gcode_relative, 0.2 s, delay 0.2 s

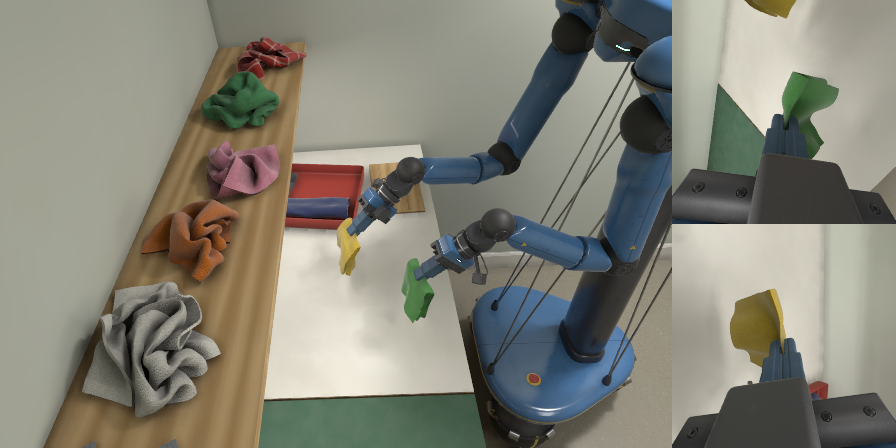R 666 59 932, 71 31 -63, 62 15 77, 3. L 501 229 937, 74 2 -68, -67 -16 -73, 4. Base. Camera 621 1025 1855, 7 -73 -68, -100 -2 -8

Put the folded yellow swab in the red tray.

T1 G91 G1 X1.2 Y0.2 Z-0.7 A0.0 B0.0 C0.0 S2.7
T2 G91 G1 X0.0 Y0.0 Z0.0 A0.0 B0.0 C0.0 S2.7
